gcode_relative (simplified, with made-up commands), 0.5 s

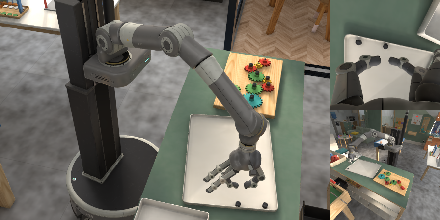R 764 -272 89, 6 -20 -98, -87 -50 4, 19, tips 0 -22 158, 30 124 157, 0 20 160, -30 124 157. Base. Camera 950 -1252 1350, -34 66 -67, 89 46 0

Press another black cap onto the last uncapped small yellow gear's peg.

G91 G1 X5.7 Y-20.0 Z-36.1 A0.1 B0.0 C-2.5 S18.5
